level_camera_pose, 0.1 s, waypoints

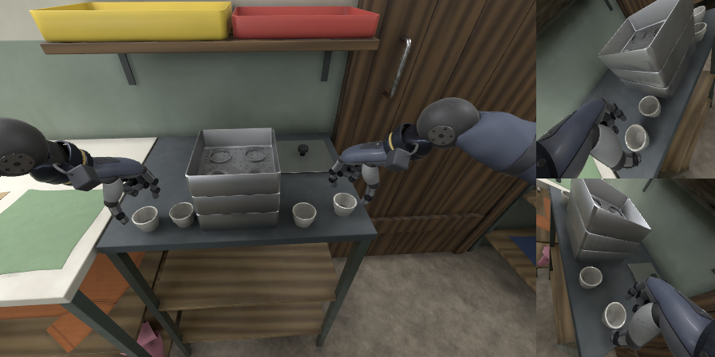R 178 357 384, 0 100 0, -69 0 72, 41, tips 15 8 125, 15 85 126, 6 43 74, -10 40 66, -21 39 59. L -265 356 341, 0 100 0, -45 0 -89, 41, tips 15 -9 125, 15 -85 126, 6 -44 74, -10 -40 66, -21 -39 59. Base. Head 0 40. Camera 422, 0 64 77, 100 0 0
R545589346500600500431500572041t500500500i500500500m500500500r500500500l500500500 L434589335500600500455500411041t500500500i500500500m500500500r500500500l500500500 B500500500 E500500

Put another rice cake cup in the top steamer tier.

R545595346500600500431500572041t500499500 L434595335500600504453503412042t500501500r500500499 B501500500 E505500
